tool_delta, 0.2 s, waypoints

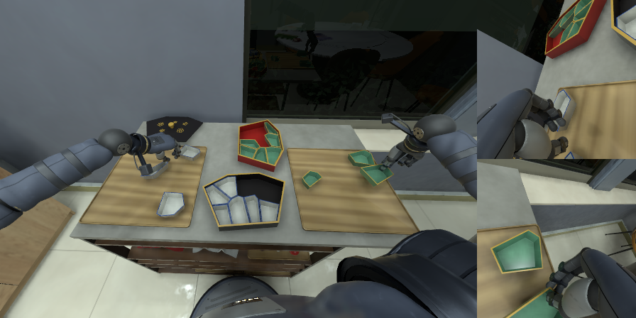R 538 495 394, -18 97 -14, 78 23 58, 0, tips 15 39 124, 24 53 125, 7 52 125, -10 43 56, -22 42 51. L -259 492 439, -12 96 26, -74 9 -67, 14, tips 15 -33 124, 24 -61 125, 6 -62 125, -10 -40 66, -21 -39 60. Base. Head -16 49. Camera 1371, 0 75 66, 100 0 0

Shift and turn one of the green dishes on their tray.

R500500500500500500501t500513495i499495498m499494497r500500500l500500500 L502490500497497481501t500500500i500500500m500500500r500500499l500500499 B500500500
